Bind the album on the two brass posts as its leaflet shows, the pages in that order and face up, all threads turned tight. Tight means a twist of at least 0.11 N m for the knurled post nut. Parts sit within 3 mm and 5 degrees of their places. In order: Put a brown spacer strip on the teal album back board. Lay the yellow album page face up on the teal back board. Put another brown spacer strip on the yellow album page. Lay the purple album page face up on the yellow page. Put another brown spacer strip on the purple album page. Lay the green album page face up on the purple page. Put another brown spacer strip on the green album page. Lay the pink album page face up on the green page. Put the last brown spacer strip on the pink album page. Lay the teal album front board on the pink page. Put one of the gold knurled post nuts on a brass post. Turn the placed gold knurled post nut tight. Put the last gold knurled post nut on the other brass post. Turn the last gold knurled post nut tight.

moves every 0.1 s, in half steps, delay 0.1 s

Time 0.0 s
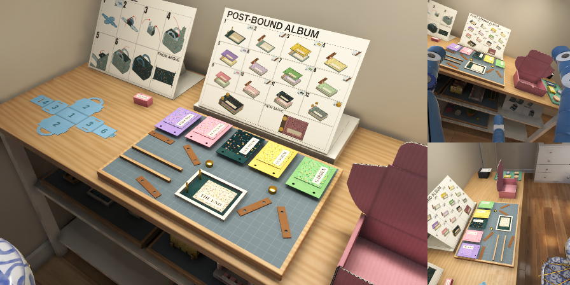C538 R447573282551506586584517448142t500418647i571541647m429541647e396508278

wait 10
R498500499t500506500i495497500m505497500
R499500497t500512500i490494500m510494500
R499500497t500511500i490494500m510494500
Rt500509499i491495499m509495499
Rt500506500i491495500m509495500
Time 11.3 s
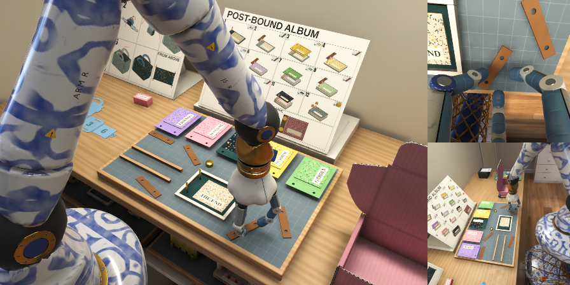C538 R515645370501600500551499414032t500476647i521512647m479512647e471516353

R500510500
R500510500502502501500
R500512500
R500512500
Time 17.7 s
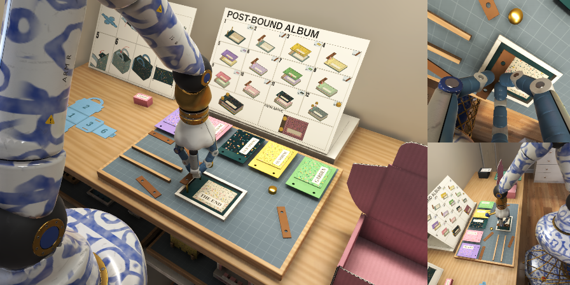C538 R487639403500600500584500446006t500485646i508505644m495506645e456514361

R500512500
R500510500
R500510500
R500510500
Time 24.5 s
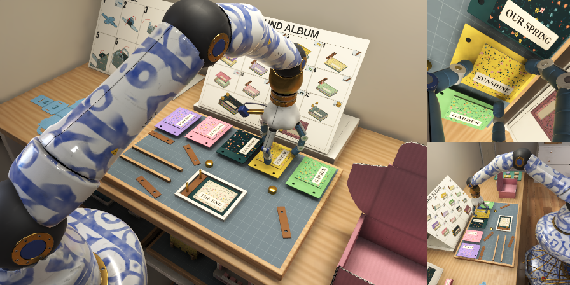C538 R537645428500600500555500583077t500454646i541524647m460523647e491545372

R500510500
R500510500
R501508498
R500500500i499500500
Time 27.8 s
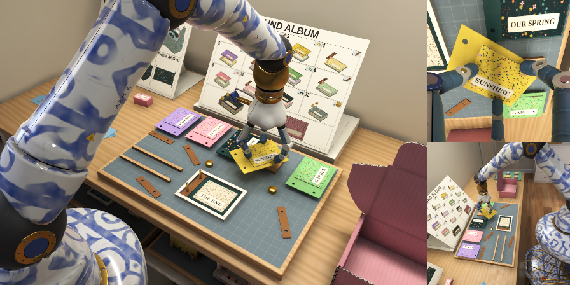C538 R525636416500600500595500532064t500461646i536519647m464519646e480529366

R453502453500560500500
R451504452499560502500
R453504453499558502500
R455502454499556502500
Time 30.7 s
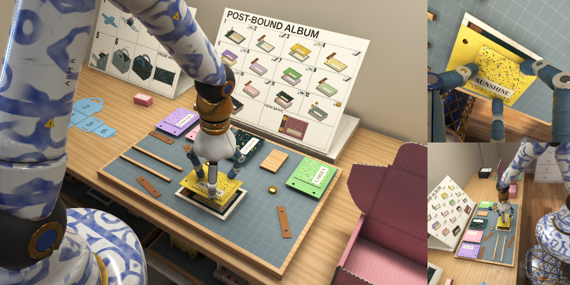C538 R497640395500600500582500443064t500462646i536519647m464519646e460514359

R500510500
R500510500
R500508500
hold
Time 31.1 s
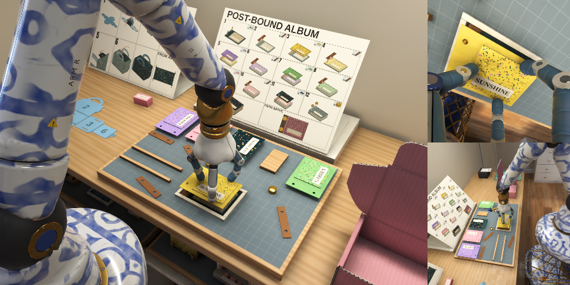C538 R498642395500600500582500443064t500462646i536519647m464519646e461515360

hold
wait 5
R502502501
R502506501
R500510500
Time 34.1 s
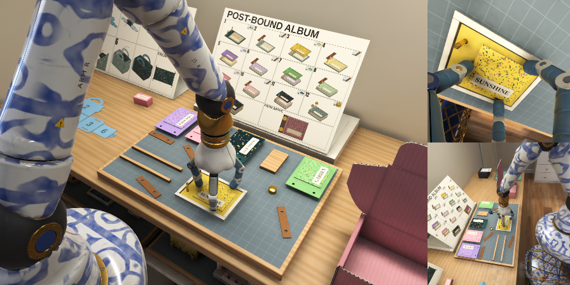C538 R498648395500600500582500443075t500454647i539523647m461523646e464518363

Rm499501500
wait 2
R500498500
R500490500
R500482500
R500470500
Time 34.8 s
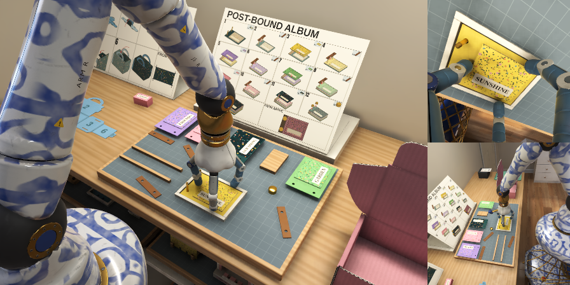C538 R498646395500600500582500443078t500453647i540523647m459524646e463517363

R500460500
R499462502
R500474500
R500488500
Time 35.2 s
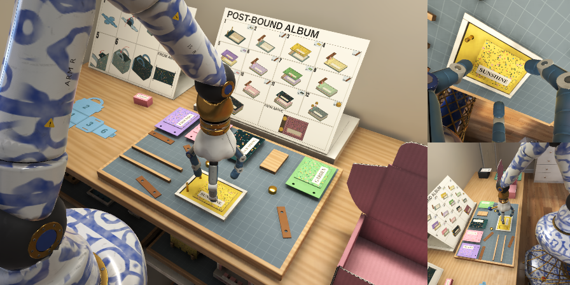C538 R498639395500600500582500443078t500453647i540523647m459524646e460514359

R500496500
hold
hold
R505488496500494500500t500502500i498499500m502499500
R514478492500488500500t500508500i493496500m507496500
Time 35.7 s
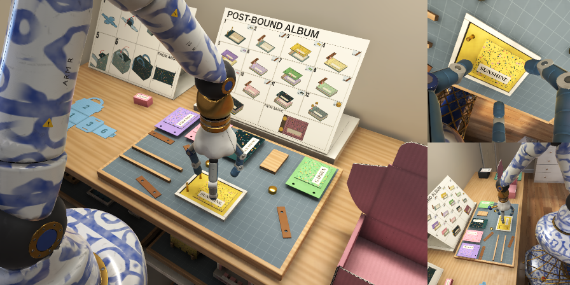C538 R498638395500600500583500444078t500453647i540523647m459524646e459513358

R540480481500480500500t500512500i490494500m510494500
R567490471500470500500t500512500i489494500m510494500
R586500461500464500500t500512500i489494500m510494500
R596504455498458499500t500511500i489494500m510494500
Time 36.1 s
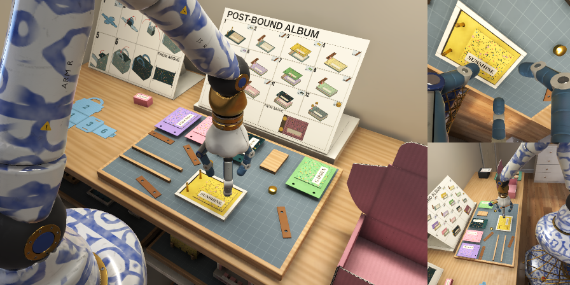C538 R506635391500600500590500456057t500464647i532518647m468519647e462513355

R600504453499458497500t500502499i497498499m503498499
R597508453501458498500t500506498i493496497m507496498
R585520458500460500500t500503500i498499500m503498500
R568534469498466499500t500502500i498499500m502499500
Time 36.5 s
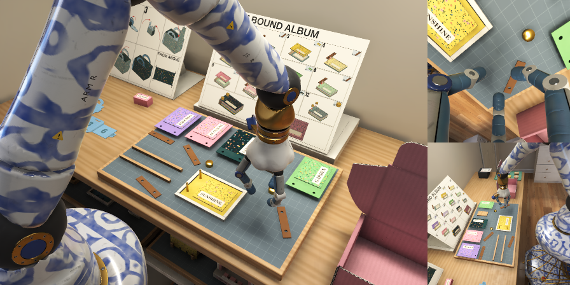C538 R527636382500600500599500486038t500473646i523513646m476514646e475518352

R542536482499480497500t500504499i494497499m505497499
R522530489501492498500t500499500i501500500m499500500
R506516497t500502499i498498499m503498499
R500506500t500499501i503501501m499501501
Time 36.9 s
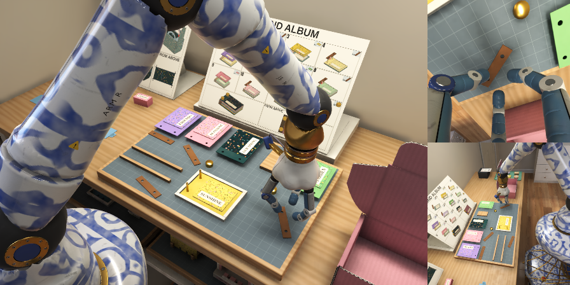C538 R537643377500600500600500503028t500477645i518511645m480511645e484524352

Rt500501500i498499500m502499500
Rt500504499i494497498m506497498
Rt500499501i501501501m499501501
R500504500
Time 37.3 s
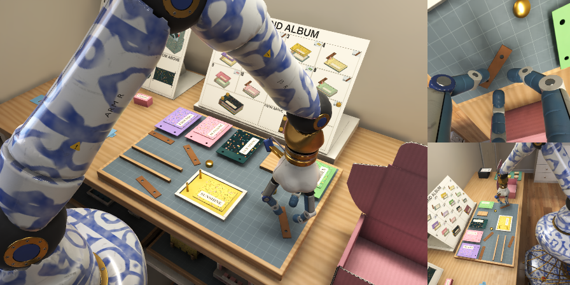C538 R537644377500600500600500503026t500478645i518510645m482510645e484524352

R500508500
R500510500
R500510500
R500512500
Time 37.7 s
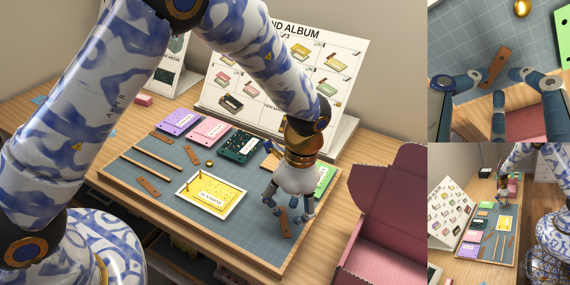C538 R537645377500600500600500503031t500476647i520512646m479512647e485525352

R500512500
R500510500
R500510500
R500510500
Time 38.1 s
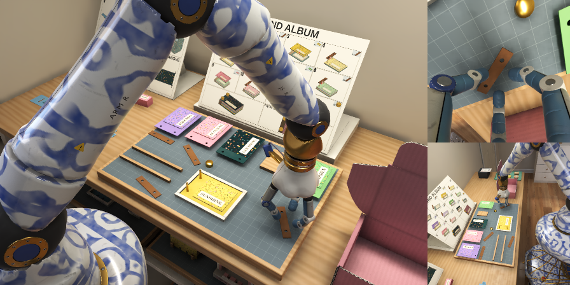C538 R537647377500600500600500502031t500476647i520512647m479512647e486526353

R500512500
R500512500
R500510500
hold
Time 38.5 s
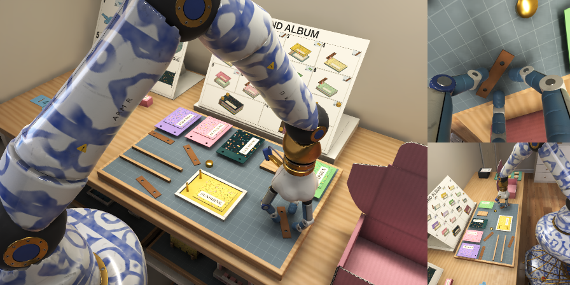C538 R537650377500600500600500502031t500476647i520512647m479512647e487527354

R500500500
hold
hold
hold
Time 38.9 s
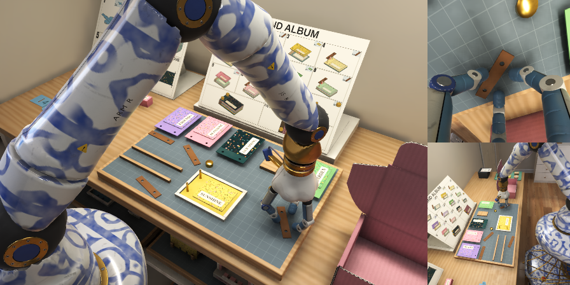C538 R537650377500600500600500502032t500476647i520512647m479512647e487527354

Rt500499500
hold
Rt500505500i496498500m504497500
R500498500t500505500
Rt500505500i496498500m504497500
Rt500505500i496497500m505497500
R500500500t500505500i496497500m505498500
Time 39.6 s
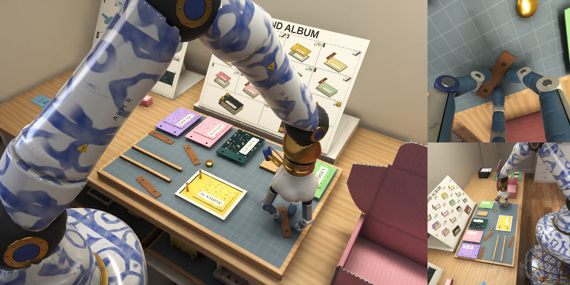C538 R537650377500600500600500502023t500481647i517510647m483510647e487527354

Rt500505500i496497500m505497500
Rt500505500i495497500m505497500
Rt500506500i494497500m500499500
R500500500t500505500i494496499
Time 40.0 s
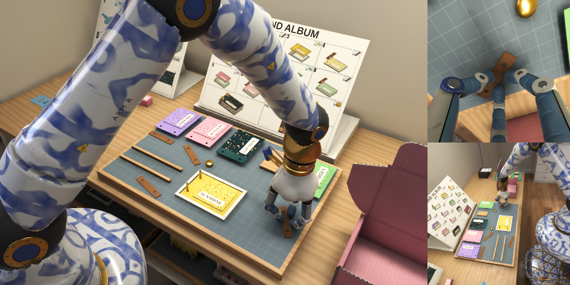C538 R537650377500600500600500502014t500486647i513508648m487508647e487527354

Rt500500499i493495499
R500500500i493494498m500499499
Rt500503499i497496498m502498499
Rt500508497i494494495m506496497
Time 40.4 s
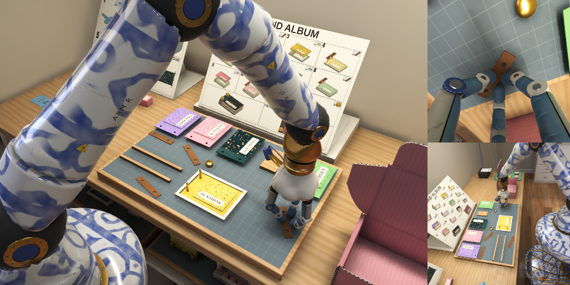C538 R537649377500600500600500502011t500486647i508507648m487508647e487527354

Rt500510496i493493494m508495496
Ri493493495
hold
hold
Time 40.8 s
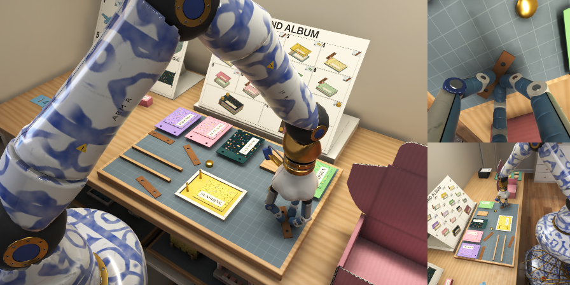C538 R537649377500600500600500503007t500486648i505507646m491507645e487527354

R500492500
R500480500
R499466502498504499500
R495454504500510500500
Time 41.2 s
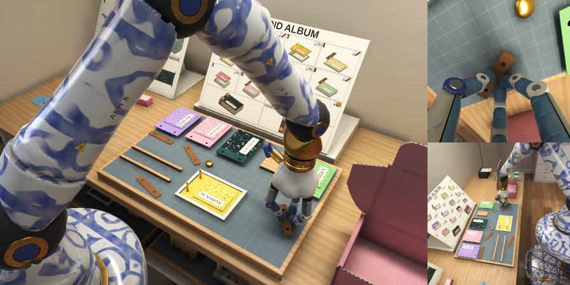C538 R537647377500600500600500502006t500486648i505507646m491507645e486526353

R477448512500518500500
R456452521500524500500
R438472534500526500500
R425492540500528500500
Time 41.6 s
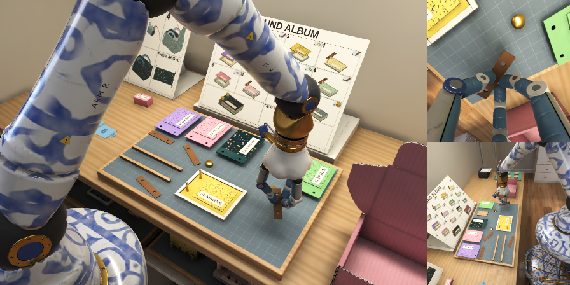C538 R531637381501600500599499488006t500486648i505507646m491507645e478520353

R421504543500528500500
R419504542499528502500
R419504542499528502500
R421504543502526501500
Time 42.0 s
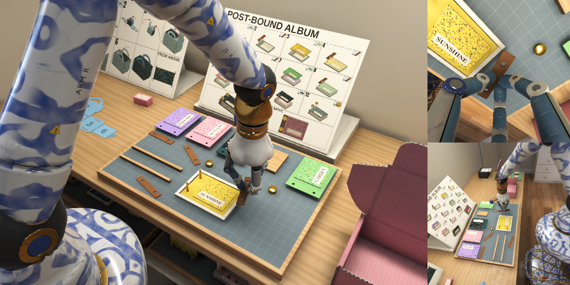C538 R514637389501600499595499468006t500486648i505507646m491507645e468516356

R421506543502526501500
R425504540502526501500
R438502534500520500500
R450502525499516502500
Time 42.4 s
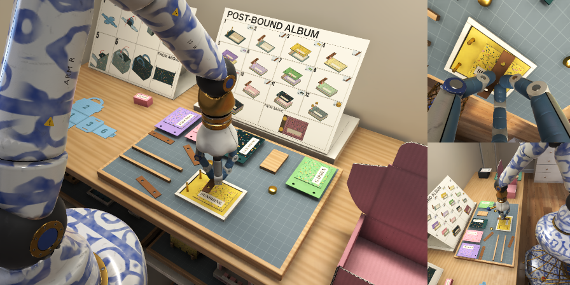C538 R497638398501600500587499450006t500486648i505507646m491507645e459514360

R465502517499510502500
R477502512
R490500506502502501500
R497500501
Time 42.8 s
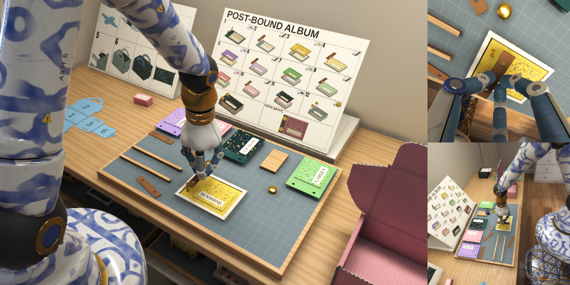C538 R490639401501600499583499445006t500486648i505507646m491507645e455514362

R500500500
hold
hold
R497500501
R491500504
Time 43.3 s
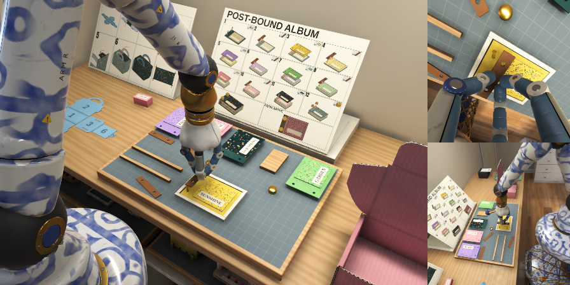C538 R490639401500600500583500444006t500486648i505507646m491507645e455514362

R490500506
R490500506
R491500504
R491500504
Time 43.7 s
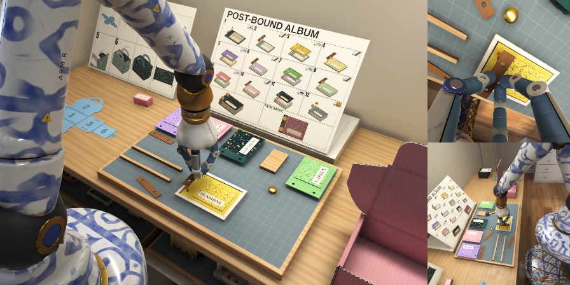C538 R488639402500600500583500445006t500486648i505507646m491507645e454514362

R494504503
R497508501
R500512500
R500512500
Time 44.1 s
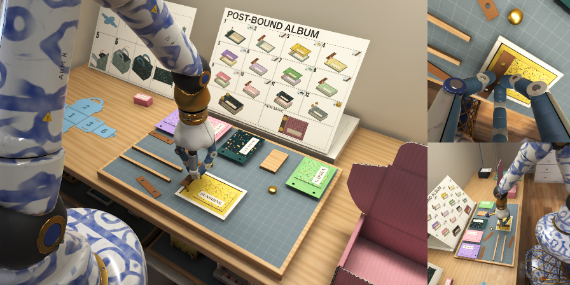C538 R487640403500600500583500444006t500486648i505507646m491507645e454514363

R500510500
R500510500
R500510500
R500512500
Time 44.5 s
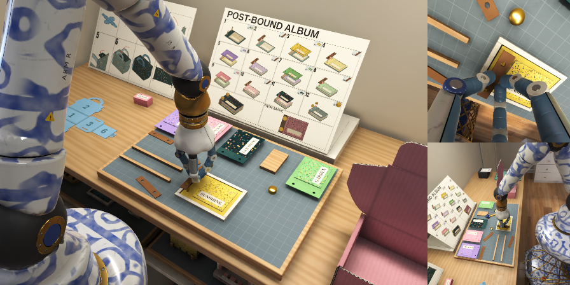C538 R487642403500600500583500444006t500486648i505507646m491507645e454515364

R500512500
R500510500
R500510500
R500510500
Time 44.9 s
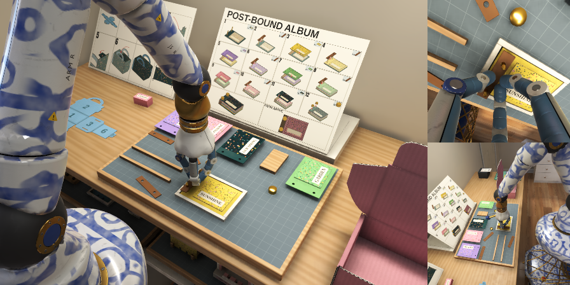C538 R487645403500600500583500444006t500486648i505507646m491507645e456517366

R500510500
R500510500
R500512500
R500510500
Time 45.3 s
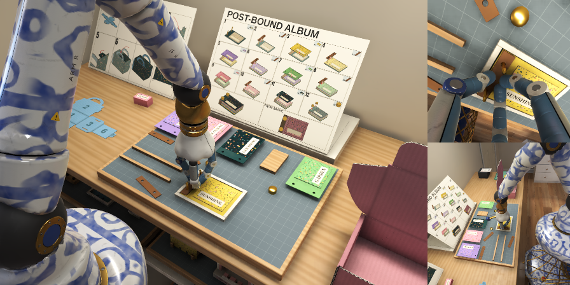C538 R487647403500600500583500444006t500486648i505507646m491507645e456518367

R500500500
hold
hold
hold
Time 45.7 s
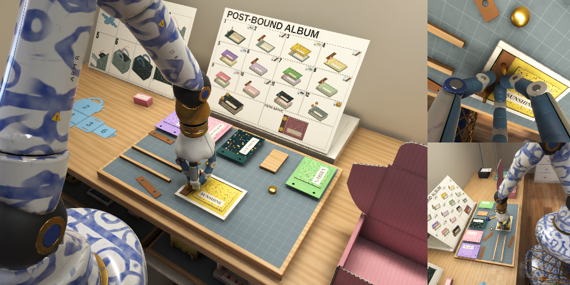C538 R487648403500600500583500444007t500486647i505507646m491508646e457518368

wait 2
Rt500509496i495493496
R501500498t500503498i501497498m499498499
Rt500486500i517506501m485506501
Rt500474500i527512501m472514502
Rt500471500i531516501m472515501
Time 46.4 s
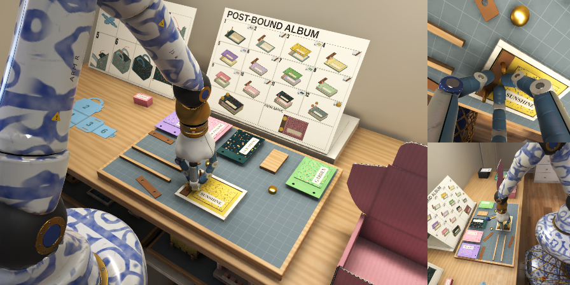C538 R487648403500600500583500444021t500479647i513509646m484510646e457518367

Rt500480499i525514500m477513500
Rt500491499i513507499m483510499
Rm488507499
R500500500i501500500m495503500
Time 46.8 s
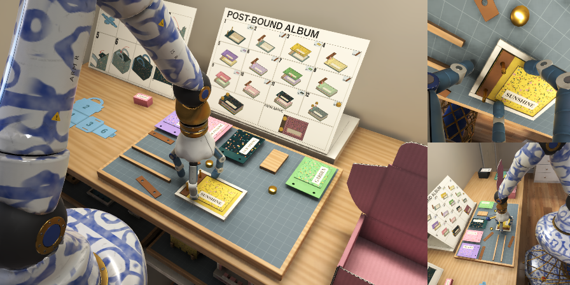C538 R487648403500600500583500444079t500454647i540523646m456525646e457518368

Rm503499501
R503498499m505497501
hold
R501496498
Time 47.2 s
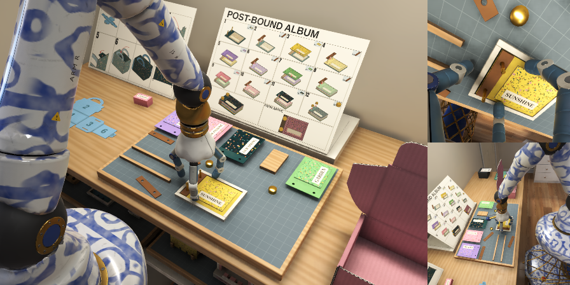C538 R487647403500600500583500444078t500454647i540523646m458524646e457518367

R501488498m501499500
R500478500
R498460503500494500500
R498444508500484500500
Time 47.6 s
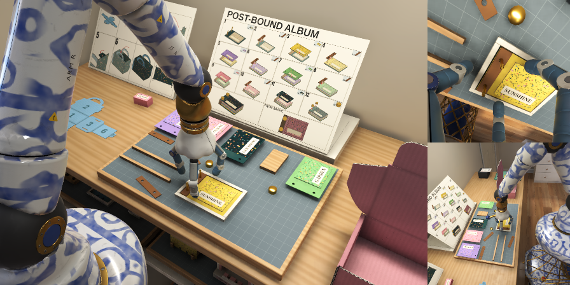C538 R487643403500600500584500446077t500454647i540523646m459523647e455515364

R494448531500468500500
R488466562498454499500
R483486584497444501500
R481498588499442502500
